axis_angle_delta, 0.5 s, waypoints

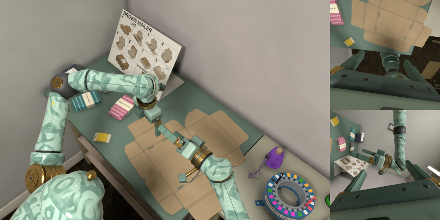R 441 75 481, -10 99 -3, -55 -3 83, 110. L 456 221 359, 0 -1 -100, 0 -100 1, 110. Base. Camera 105 -320 1258, 39 48 -79, 78 -62 0

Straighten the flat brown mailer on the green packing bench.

right position: 10.0 -0.9 -5.0; rotation: 0.15 0.93 -0.33 81.1
left position: 0.0 0.0 0.0
base: 0.0 0.0 0.0
